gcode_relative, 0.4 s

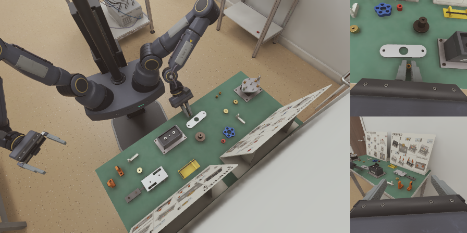R 406 -313 213, 68 71 -20, 73 -67 11, 110. L 372 268 19, 66 14 -74, 21 -98 0, 11. Base. Camera 777 53 890, -43 15 -89, 41 91 -4

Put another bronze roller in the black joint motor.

T1 G91 G1 X0.1 Y0.0 Z0.0
T2 G91 G1 X1.9 Y19.7 Z32.8 A0.1 B0.1 C1.1 S0.0
